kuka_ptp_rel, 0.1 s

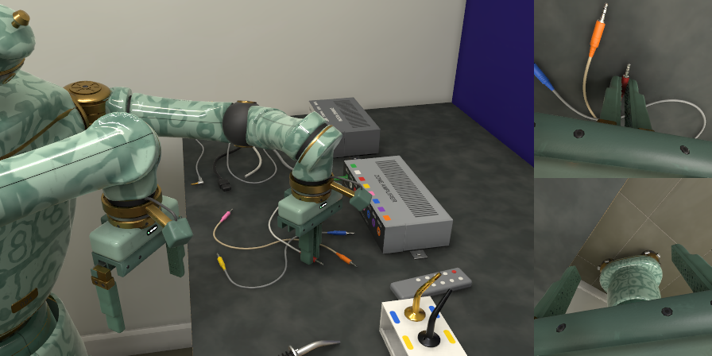R joints 136 20 -97 92 -103 111 -145, 555 -59 101, 0 0 -100, 0 -100 0, 110. L joints 104 33 -67 78 130 -136 80, 656 222 13, -1 0 -100, -23 -97 0, 6. Torso joints 102. Camera 975 -460 574, -44 76 -48, 87 49 -3

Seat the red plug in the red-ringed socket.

R: PTP_REL {A1 -0.01, A2 -0.04, A3 -0.01, A4 -0.05, A5 0.00, A6 0.00, A7 -0.02}
L: PTP_REL {A1 1.80, A2 0.04, A3 -0.98, A4 -0.45, A5 1.84, A6 -0.56, A7 1.43}
L: GRIP(0.0)
